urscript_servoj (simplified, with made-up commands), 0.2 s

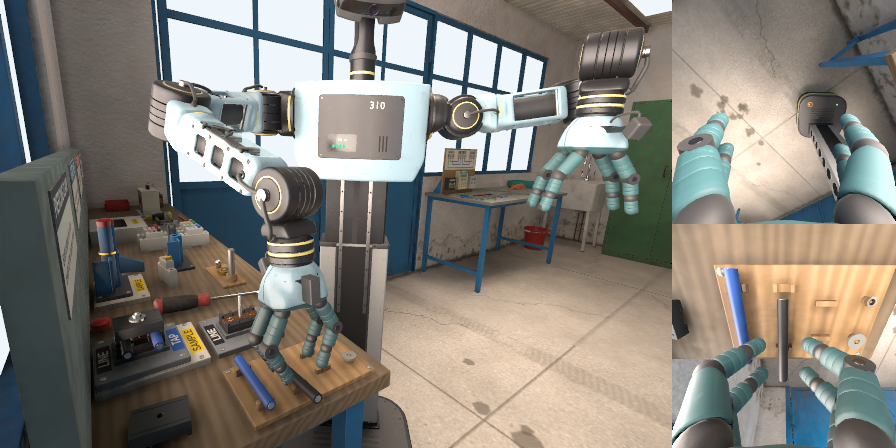R joints 86 22 -109 79 88 -63 -72, 533 -76 52, 9 7 -99, -64 77 0, 36, tips 18 -26 131, 19 26 131, -19 26 131, -19 -26 131. L joints 3 98 7 124 102 -94 124, 365 361 253, 0 0 -100, 0 -100 0, 112, tips 19 66 131, 19 -66 131, -19 -66 131, -19 66 131. Torso joints 778. Base. Camera 922 -12 327, -97 -4 -22, -5 100 3
right: servoj([1.4997, 0.3909, -1.8964, 1.3730, 1.5370, -1.1014, -1.2584])
right: rq_move(172)
right: set_thumb([0.018, -0.026, 0.131])
right: set_index([0.019, 0.026, 0.131])
right: set_middle([-0.019, 0.026, 0.131])
right: set_ring([-0.019, -0.026, 0.131])
left: servoj([0.0523, 1.7077, 0.1183, 2.1561, 1.7795, -1.6358, 2.1684])
left: rq_move(0)
left: set_thumb([0.019, 0.066, 0.131])
left: set_index([0.019, -0.066, 0.131])
left: set_middle([-0.019, -0.066, 0.131])
left: set_ring([-0.019, 0.066, 0.131])
set_torso([0.778])
set_base([0.000, 0.000, 0.0000])

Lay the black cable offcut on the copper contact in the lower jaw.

right: servoj([1.4967, 0.3888, -1.8970, 1.3679, 1.5352, -1.0981, -1.2597])
right: rq_move(173)
right: set_index([0.019, 0.025, 0.131])
left: servoj([0.0514, 1.7082, 0.1188, 2.1557, 1.7798, -1.6352, 2.1681])
set_base([0.000, 0.000, -0.0001])
